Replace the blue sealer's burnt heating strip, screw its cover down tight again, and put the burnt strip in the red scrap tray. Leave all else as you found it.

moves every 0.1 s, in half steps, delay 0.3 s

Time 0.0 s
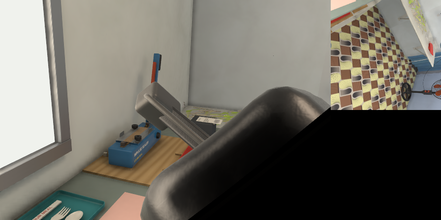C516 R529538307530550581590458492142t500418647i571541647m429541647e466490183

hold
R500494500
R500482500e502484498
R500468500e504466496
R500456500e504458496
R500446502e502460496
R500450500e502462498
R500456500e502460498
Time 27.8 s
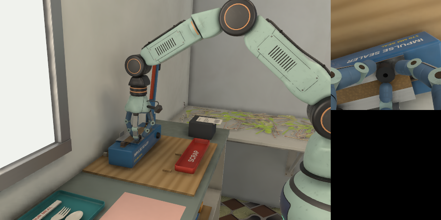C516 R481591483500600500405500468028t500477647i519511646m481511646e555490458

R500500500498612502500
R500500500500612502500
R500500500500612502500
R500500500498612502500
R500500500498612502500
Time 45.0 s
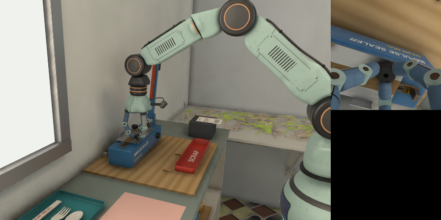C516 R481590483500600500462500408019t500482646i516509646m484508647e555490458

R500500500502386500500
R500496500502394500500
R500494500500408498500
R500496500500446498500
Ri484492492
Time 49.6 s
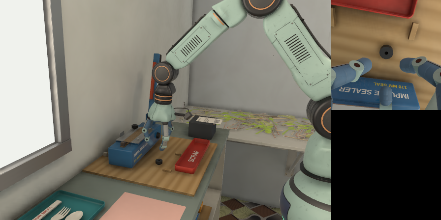C516 R501592474493600503431497427041t500471647i525515647m475514647e569477452

R478464537491570526500
R472476545485574523500
R467488550481576519500
R463494556477578513500
R463498554474576503500
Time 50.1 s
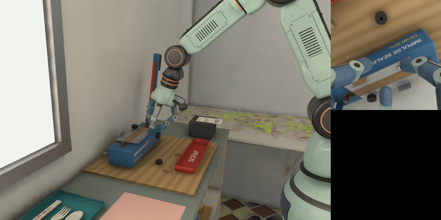C516 R497579481472595511405475483041t500471647i525515647m475514647e581469449

R463500554474576497500
R465500552477572489500
R465500552477568485500
R463500554479568481500
R461502558483568479500
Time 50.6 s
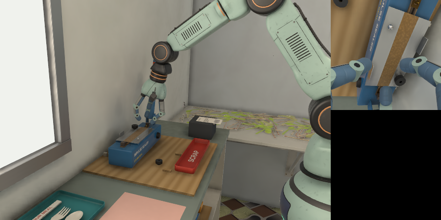C516 R487577495477597510420475554041t500471647i525515647m475514647e573475456

R459508560489562483500
R461514556493554488500
R474520541496536492500
R487524521498516498500
R496516506
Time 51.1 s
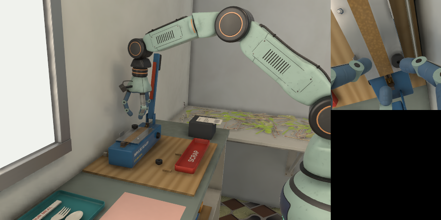C516 R477578510497600502463498593041t500471647i525515647m475514647e556494468

hold
R498500500502500500500
hold
hold
R500520500500502500500m501500500
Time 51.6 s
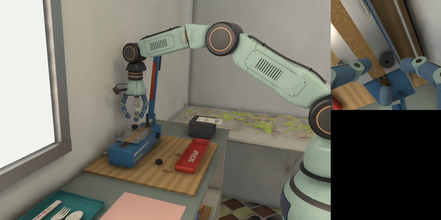C516 R475582514500600500474500597041t500471647i525515647m475514647e550504473

R498538500498504502500t500504499i495497498m505497498
R498542500498504502500t500503500i498498500m502499500
R500532500500504500500t500504499i495497499m505497499
R500518500t500499501i501500501m499501501
Rt500499500m499500500
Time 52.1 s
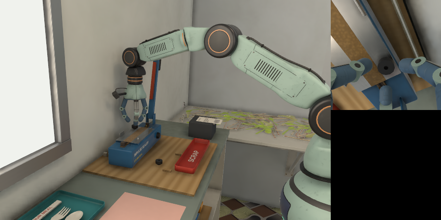C516 R474588514499600500476500597037t500473646i523513646m478513646e549506473

Rm498501501
R500500500
Rt500505500i495498500m504498500
R500500500500498500500t500504500
Rt500504500i495497500m505497500
R500500500500494500500t500504500i495497500m504498500
